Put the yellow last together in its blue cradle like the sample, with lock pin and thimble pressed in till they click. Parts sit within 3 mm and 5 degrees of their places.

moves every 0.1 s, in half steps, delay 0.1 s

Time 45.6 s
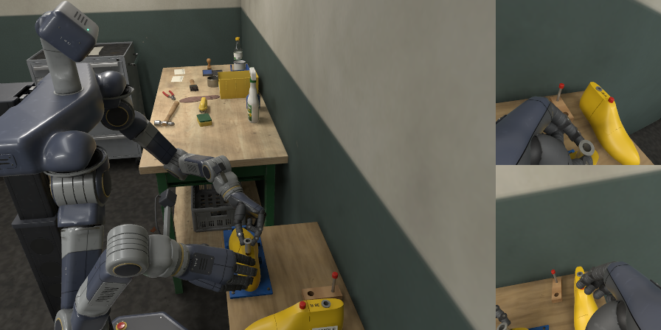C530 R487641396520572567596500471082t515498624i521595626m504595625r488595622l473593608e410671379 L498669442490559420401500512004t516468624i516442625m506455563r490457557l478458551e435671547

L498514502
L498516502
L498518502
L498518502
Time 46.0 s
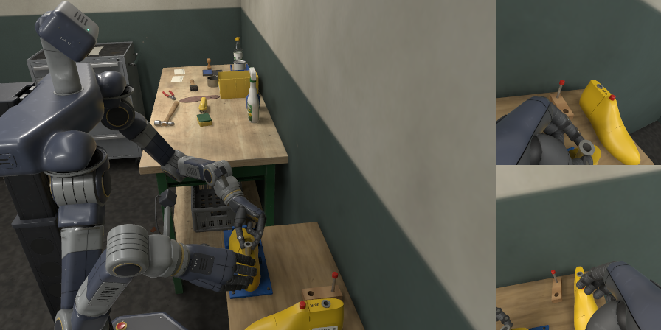C530 R487641396520572567596500471082t515498624i521595626m504595625r488595622l473593608e410671379 L498673442490557419401500512004t516468624i516442625m506455563r490457557l478458551e432672547

L498510502
hold
hold
Lt500496499i501504499
Lt500499500i500501500
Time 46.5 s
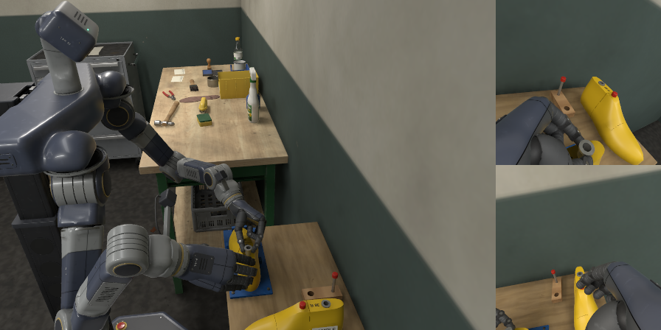C530 R487641396520572567596500471082t515498624i521595626m504595625r488595622l473593608e410671379 L498675442490557419401500512004t516468624i516442625m506455563r490457557l478458551e431673546

Lt500502500i500498500
Lt500503500i499497500
Lt500504500i499496500
Lt500507500i499492500m500500502r500501502l500501501
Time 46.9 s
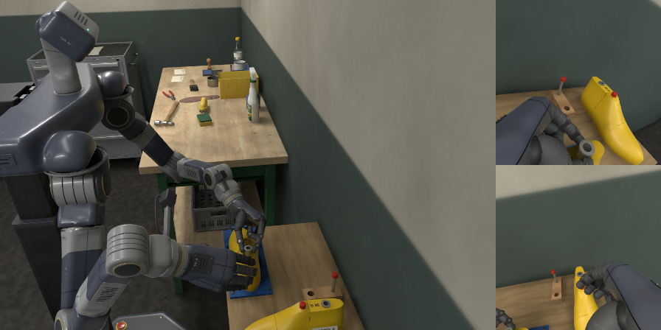C530 R487641396520572567596500471082t515498624i521595626m504595625r488595622l473593608e410671379 L498675442490557419401500512007t515470625i516440625m506455563r490457557l478458551e431673546

Li500493500m500501505r500502503l500502504
Lt500502500m500501504r500501503l500501503
Lm500501507r500501506l501501506
Li500499500
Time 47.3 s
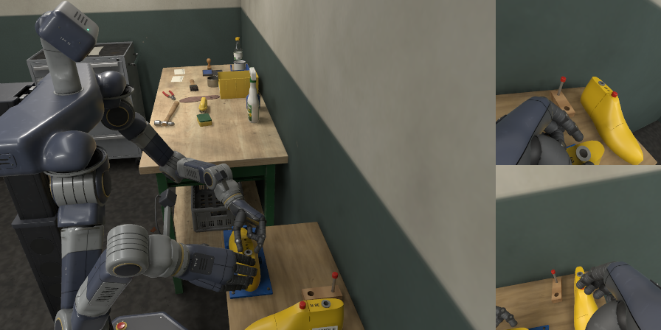C530 R487641396520572567596500471082t515498624i521595626m504595625r488595622l473593608e410671379 L498675442490557419401500512017t515476625i515432626m506456567r490459560l478460554e431673546

L498494506t500505500i500495500m500500505r500501505l501501504
L497482512r500500502e505494512
L499472524m500500502
L500468536r500500501
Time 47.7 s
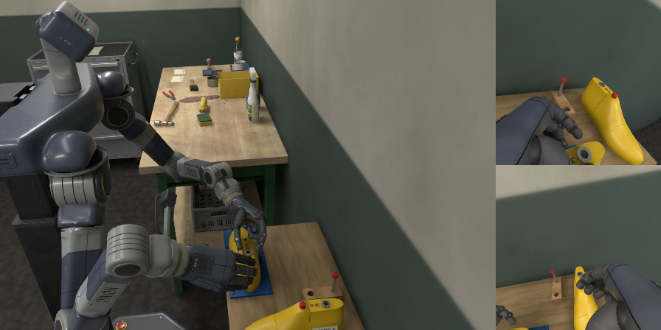C530 R487641396520572567596500471082t515498624i521595626m504595625r488595622l473593608e410671379 L498674443490557419401500512020t515478625i515429626m507457573r490460565l479461559e432673547

L502472538
L501480532
L499486520
hold
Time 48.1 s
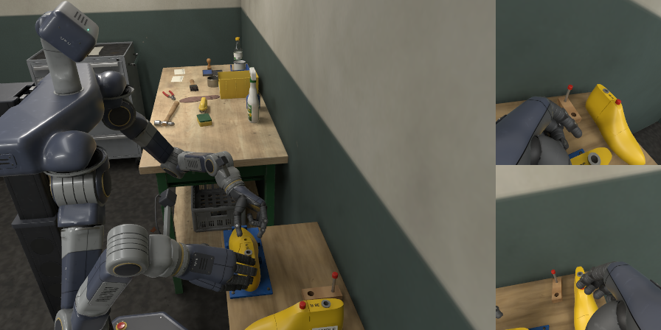C530 R487641396520572567596500471082t515498624i521595626m504595625r488595622l473593608e410671379 L498668451490557419401500512024t515480625i515427626m507457574r490460566l479461559e431672551

L500498502
hold
hold
L512502499500492498500t500496499i500504499
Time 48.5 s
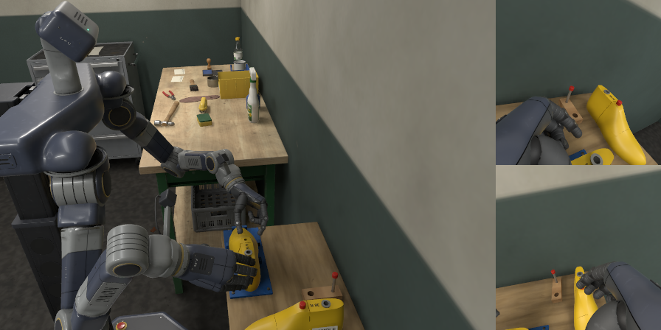C530 R487641396520572567596500471082t515498624i521595626m504595625r488595622l473593608e410671379 L499667451490557419401500512024t515480625i515427626m507457574r490460566l479461559e431671552

L530504491500484498500t500491499i500508499m500500498r500500498l500500499
L547508482500476500500t500496500i500503500m500499500r500500499l500499500
L559512479502470500500t500493499i500506499m500500499r500500498l500500499
L565514477502466500500t500503500i500496500m500500501r500500501l500500501e534492455
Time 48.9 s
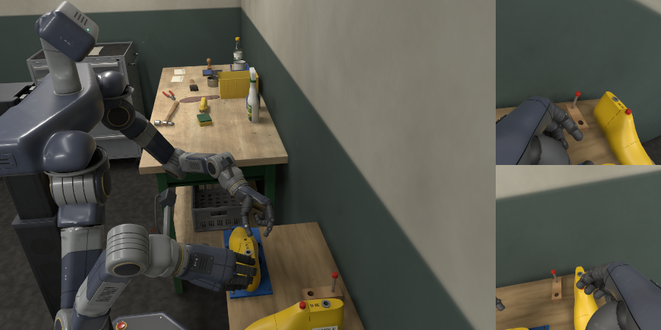C530 R487641396521572567596500471082t515498624i521595626m504595625r488595622l473593608e410671379 L506669449499557418400500501015t515474624i515432625m507457573r490460565l479461559e434671548

L569512477502464500500
L571512475502462500500t500505501
L569512475502462500500
L569512475502462500500
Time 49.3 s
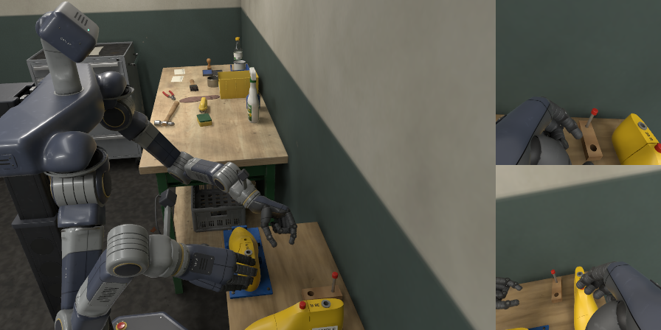C530 R487641396520572567596500471082t515498624i521595626m504595625r488595622l473593608e410671378 L522672443519559422403499475019t515477624i516429625m507457574r490460566l479461560e441669536

L569512475502462500500
L567512475502464500500
L563510479502466498500e535454431
L547506484502474498500
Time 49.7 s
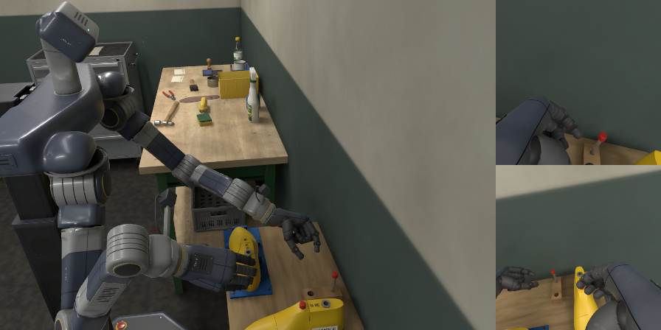C530 R487641396520572567596500471082t515498624i521595626m504595625r488595622l473593608e410671378 L538675437539560431413499450020t515478625i515428625m507457574r490460566l479461560e448663521

L530504489500482500500
L514502497500490500500
hold
hold
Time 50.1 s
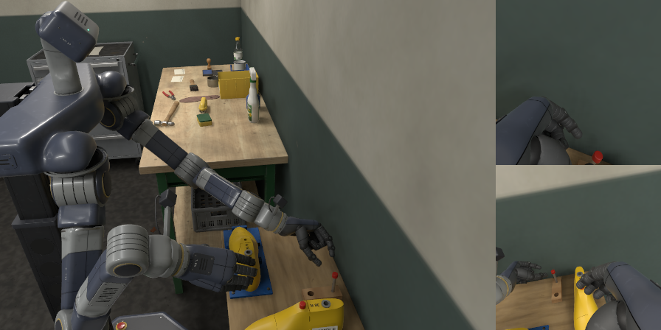C530 R487641396520572567596500471082t515498624i521595626m504595625r488595622l473593608e410671379 L546676434549561437421500439020t515478625i515428625m507457574r490460566l479461560e452656512

hold
L506506494
L513514483
L517518477502500500500
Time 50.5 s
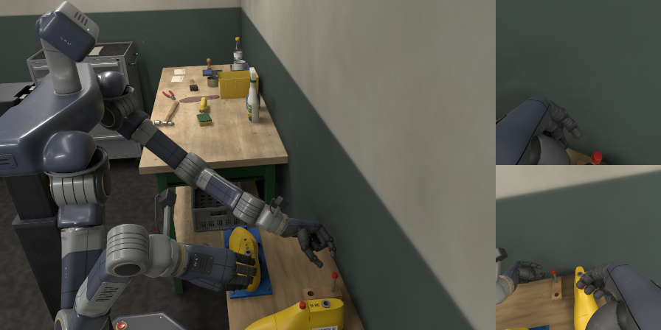C530 R487641396520572567596500471082t515498624i521595626m504595625r488595622l473593608e410671379 L548678434549561437421500439020t515478625i515428625m507457574r490460566l479461560e453656511

L519522475
L515522479
L509518488t500495500i500502501
L502512498t500494500i500503501
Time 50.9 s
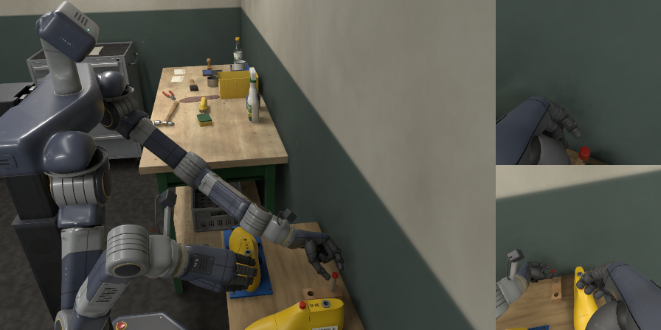C530 R487642396520572567596500471082t515498624i521595626m504595625r488595622l473593608e410671379 L552683428549561438421501439020t515478625i515428625m507457574r490460566l479461560e454650503

L498506502t500494500i500504500
L496502502500498502500t500495500i500506500
Lt500495500i500506500
L498498502500500500500i500505500
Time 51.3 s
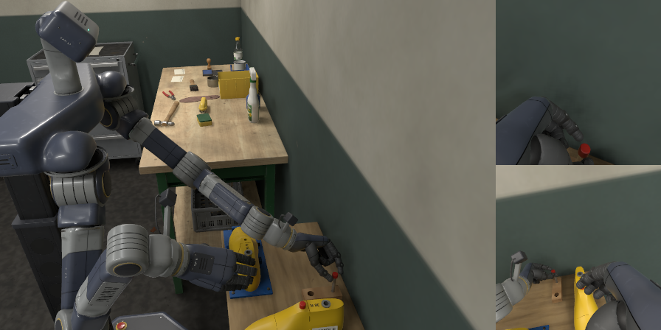C530 R487641396520572567596500471082t515498624i521595626m504595625r488595622l473593608e410671379 L552684428549562438421500438012t515471625i516432626m507457574r490460566l479461560e454649501

Lt500495500i500506500
Lt499496500i500506500
Lt499495500i500506500
L496498502t500497499i501504499
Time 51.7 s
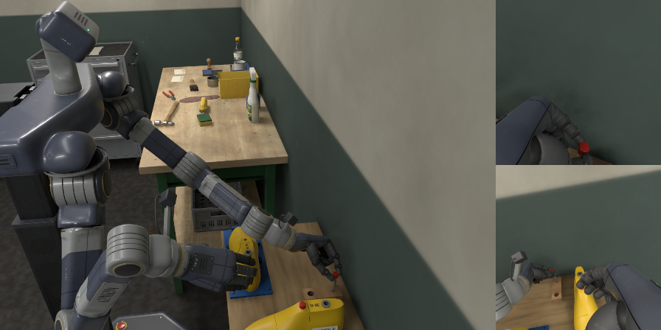C530 R487641396520572567596500471082t515498624i521595626m504595625r488595622l473593608e410671379 L552684428549562438421500438003t515466625i515439626m507457574r490460566l479461560e454649501

Lt501490496i502510496m500500498r500500498l500500498
Lt502484494i503516494m500500497r500500497l501500497
Lt502482493i503517493m500500497
Lm500500497r500500497l501499497
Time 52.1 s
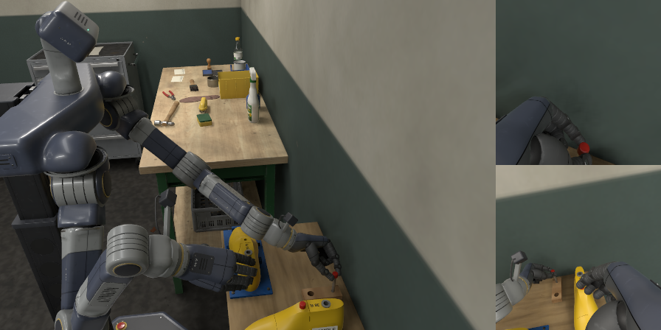C530 R487641396520572567596500471082t515498624i521595626m504595625r488595622l473593608e410671379 L552685428549562438421500438002t515465624i516441626m507457572r490460564l479461558e453649501

L498496502t502483494m500500497r500500497
Lm500500497l500500498
Lm500500497r500500497l500500498
hold
L496496502m500500497r500499497l500499498
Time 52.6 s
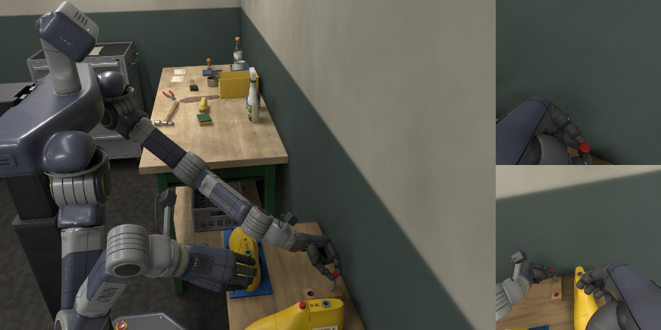C530 R487641396520572567596500471082t515498624i521595626m504595625r488595622l473593608e410671379 L552684428549562438421500438001t515465624i517441625m507456568r490460560l479460554e454649501

hold
hold
Lt503483494m500499498r499499499l500499498
hold
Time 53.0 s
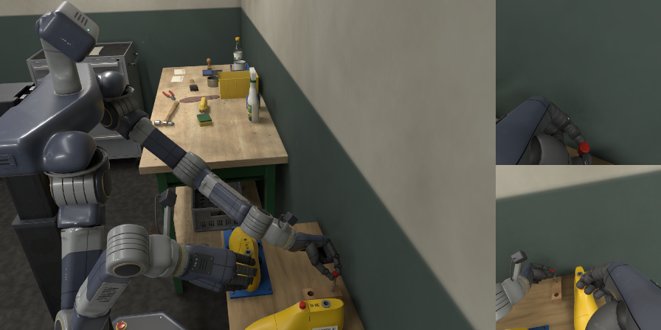C530 R487641396520572567596500471082t515498624i521595626m504595625r488595622l473593608e410671379 L552684428549562438421500438001t515465624i517441625m507456565r491459558l479459553e454649501

L498490502
L498474502m500499499r500499499
L494458504
L490446506
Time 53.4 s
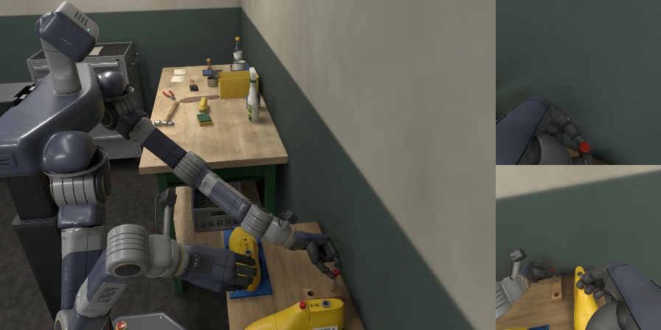C530 R487641396520572567596500471082t515498624i521595626m504595625r488595622l473593608e410671379 L552683428549562438421500438002t516465624i517441625m507455563r490458557l478458551e454649502

L475440513
L455434522e500520540
L437438529e496528546
L424448535
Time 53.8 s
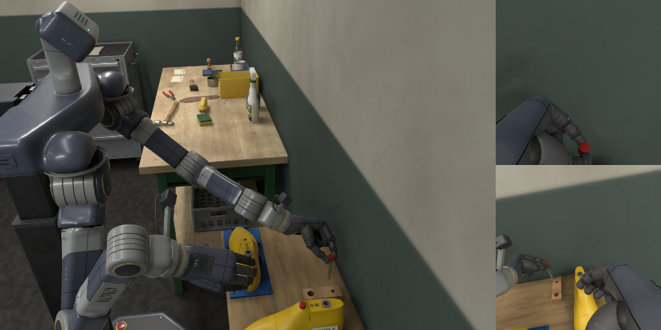C530 R487641396520572567596500471082t515498624i521595626m504595625r488595622l473593608e410671379 L548671430549562438421500438002t516465624i517441625m507455563r490458556l478458551e454652508

L418458536
L414466538
L412474540
L412480540e469536533
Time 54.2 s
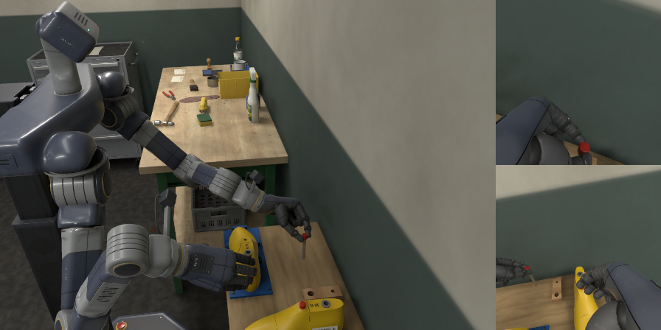C530 R487641396520572567596500471082t515498624i521595626m504595625r488595622l473593608e410671378 L530659438549562438421500438002t516465624i517441625m507455563r490458556l478458551e450661517

L410484540e467534531
L410488542e463534528
L412492540e459534524
L414496538e457532520
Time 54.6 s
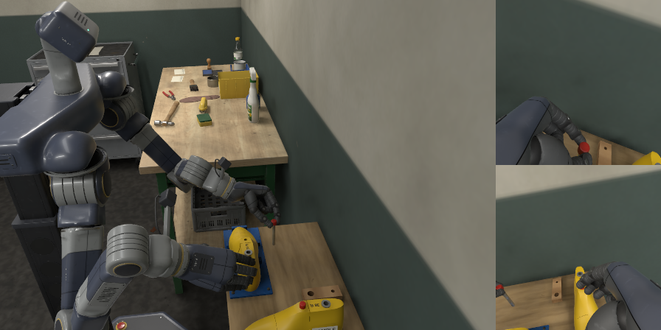C530 R487641396520572567596500471082t515498624i521595626m504595625r488595622l473593608e410671379 L511656448549561438421500438002t516465624i517441625m507455563r490458556l478458551e442669524

L429500531e461526516
L449502522e469520513
L469504515e480512507
L486502507
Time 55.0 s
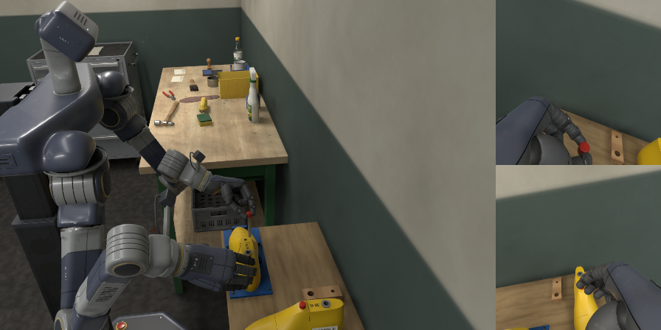C530 R487641396520572567596500471082t515498624i521595626m504595625r488595622l473593608e410671379 L496655454549561438421500438002t516465624i517441625m507455563r490458556l478458551e434674527

hold
hold
Lt504483494
hold
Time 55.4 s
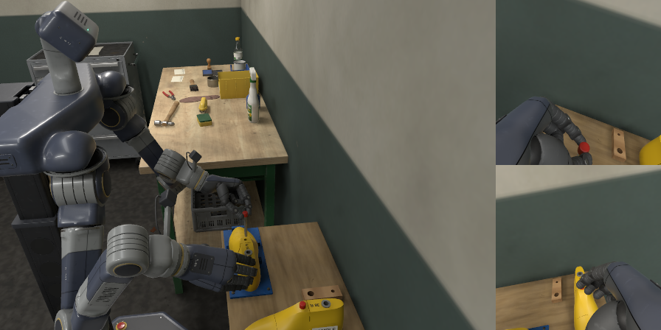C530 R487641396520572567596500471082t515498624i521595626m504595625r488595622l473593608e410671379 L494656455549562438421500438002t516465624i517441625m507455563r490458556l478458551e433675528

L496500502
L498502502
hold
hold
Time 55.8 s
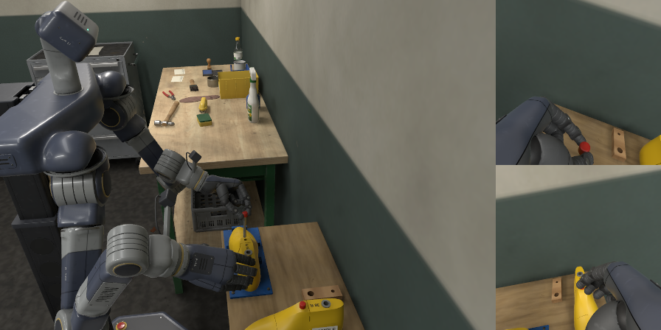C530 R487641396520572567596500471082t515498624i521595626m504595625r488595622l473593608e410671379 L494656455549562438421500438002t518465624i517441625m507455563r490458556l478458551e432675528

hold
L496504500504500496500
L494508500510500494500
L496512500510500496500
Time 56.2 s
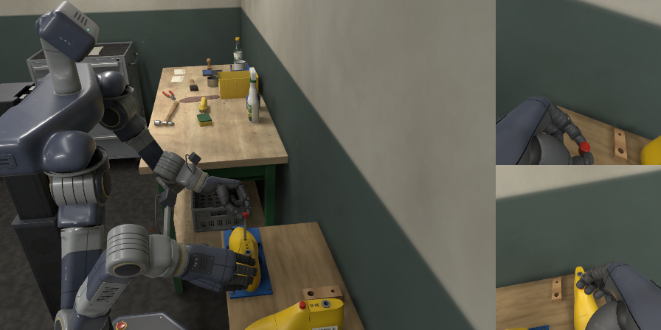C530 R487641396520572567596500471082t515498624i521595626m504595625r488595622l473593608e410671379 L494657455550562440421503438002t518465624i517441625m507455563r490458556l478458551e432676528

L496514500504500498500
L498516502502500498500
L498514502
L498508502t501483494
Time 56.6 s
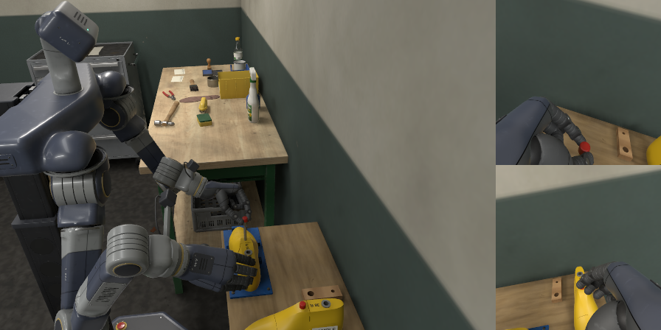C530 R487641396520572567596500471082t515498624i521595626m504595625r488595622l473593608e410671379 L494660455551564442421506438002t518465624i517441625m507455563r490458556l478458551e430676528

hold
hold
hold
L498510502
